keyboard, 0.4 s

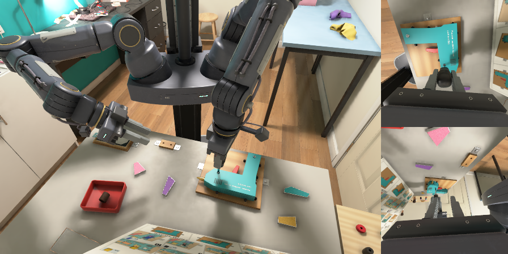R -142 453 431, 78 62 4, -5 0 100, 30. L 74 507 384, -3 100 1, -49 -1 -87, 31. Base. Camera 616, -2 70 72, 100 2 0

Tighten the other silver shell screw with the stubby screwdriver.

L> s1 e34 x31
